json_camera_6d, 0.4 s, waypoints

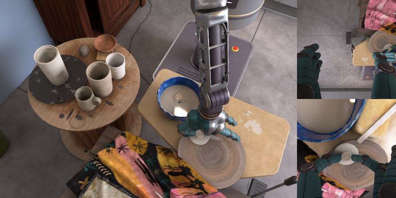R 236 160 1147, 3 49 87, 100 -5 -1, 34, tips 0 -34 208, 37 162 208, 0 29 210, -37 161 209. L 609 266 683, -1 49 87, -88 -41 22, 202, tips 0 120 232, 37 -117 234, 0 -117 234, -37 -117 234. Camera 1640, 1 -49 -87
{"right": {"position": [0.236, 0.160, 1.147], "rotation": [-0.039, -0.871, 0.490, 0.999, -0.049, -0.008], "gripper": 0.034, "thumb": [0.000, -0.034, 0.208], "index": [0.037, 0.162, 0.208], "middle": [0.000, 0.029, 0.210], "ring": [-0.037, 0.161, 0.209]}, "left": {"position": [0.609, 0.266, 0.683], "rotation": [-0.470, 0.769, -0.433, -0.882, -0.414, 0.223], "gripper": 0.202, "thumb": [0.000, 0.120, 0.232], "index": [0.037, -0.117, 0.234], "middle": [0.000, -0.117, 0.234], "ring": [-0.037, -0.117, 0.234]}}

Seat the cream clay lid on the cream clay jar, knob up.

{"right": {"position": [0.235, 0.155, 1.139], "rotation": [-0.031, -0.873, 0.486, 0.999, -0.042, -0.013], "gripper": 0.017, "thumb": [0.000, -0.031, 0.207], "index": [0.037, 0.147, 0.220], "middle": [0.000, 0.024, 0.209], "ring": [-0.037, 0.146, 0.221]}, "left": {"position": [0.609, 0.266, 0.683], "rotation": [-0.470, 0.769, -0.433, -0.883, -0.413, 0.223], "gripper": 0.202, "thumb": [0.000, 0.120, 0.232], "index": [0.037, -0.117, 0.234], "middle": [0.000, -0.117, 0.234], "ring": [-0.037, -0.117, 0.234]}}
